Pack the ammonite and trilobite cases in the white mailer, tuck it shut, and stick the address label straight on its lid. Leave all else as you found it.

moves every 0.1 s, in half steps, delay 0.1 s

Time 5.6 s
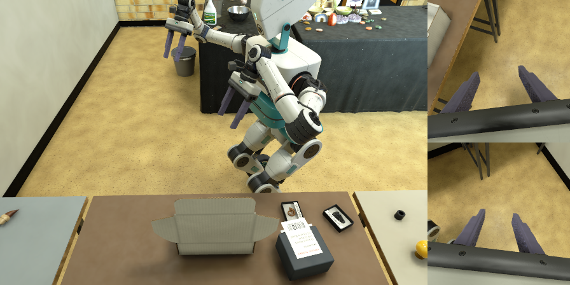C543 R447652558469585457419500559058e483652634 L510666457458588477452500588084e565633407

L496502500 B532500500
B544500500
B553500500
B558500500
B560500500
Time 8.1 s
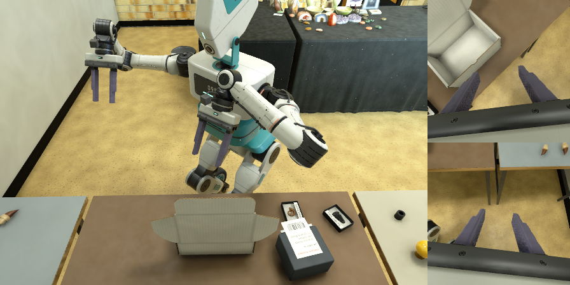C543 R393653467492585448401500516058e392652556 L494666405473588460417500556084e562633385

B512501580
R500500500 B512501580
B512501578
B511501576
B511501573
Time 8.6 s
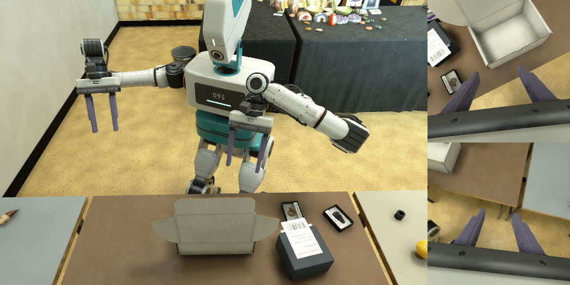C543 R408653424508585448401500485058e381652508 L524667396486588454404500529084e595633397

B510501569
B510500564
B509500558
L498500500 B508500552
B506501545
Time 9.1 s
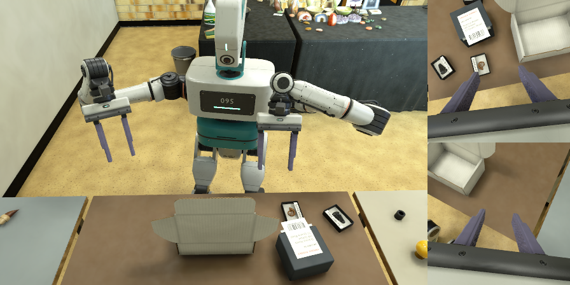C543 R430653394520585451408500461058e382652468 L549667396498588452400500504084e618633415

R498500502 B505501537
B504500529
B503500520
L498500500 B502500512
R498498502
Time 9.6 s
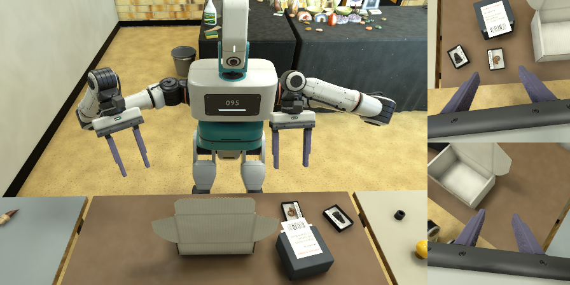C543 R442653383526585454413500451058e387652448 L560667398504588452400500493084e628633426

hold
hold
hold
R504502498 L503522488e510498512
R506502498500498500500e498494502 L505546478e521498521
